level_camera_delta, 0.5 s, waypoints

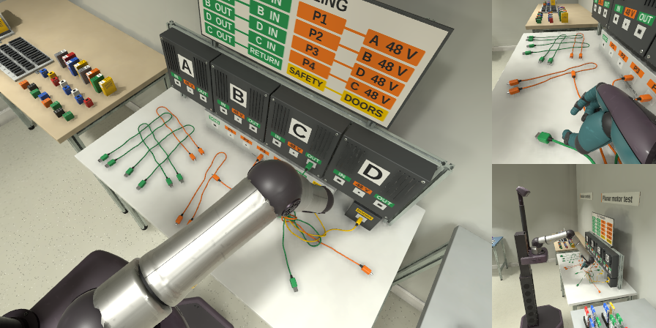R 60 880 420, -52 82 -24, -43 0 90, 16, tips 15 25 124, 15 69 125, 6 43 74, -10 40 66, -22 39 59. Base. Camera 1760, 2 83 56, 100 -3 0

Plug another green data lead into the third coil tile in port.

R483524489500457500501t500499500i500500500m500500500r500500500l500501500 B500500500
